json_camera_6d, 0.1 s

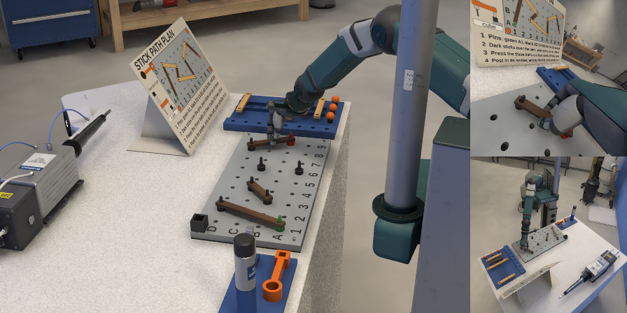R 100 -48 1776, -22 87 45, -21 -49 85, 6, tips 15 32 124, 15 61 125, 7 45 63. Base. Camera 1774, -4 -87 -49
{"arm": {"position": [0.100, -0.048, 1.776], "rotation": [-0.953, -0.094, -0.288, -0.208, -0.490, 0.847], "gripper": 0.006, "thumb": [0.015, 0.032, 0.124], "index": [0.015, 0.061, 0.125], "middle": [0.007, 0.045, 0.063]}, "base": [0.000, 0.000, 0.000]}

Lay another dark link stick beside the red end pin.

{"arm": {"position": [0.100, -0.047, 1.775], "rotation": [-0.953, -0.094, -0.289, -0.209, -0.489, 0.847], "gripper": 0.011, "thumb": [0.015, 0.028, 0.124], "index": [0.015, 0.065, 0.125], "middle": [0.007, 0.044, 0.063]}, "base": [0.000, 0.000, 0.000]}
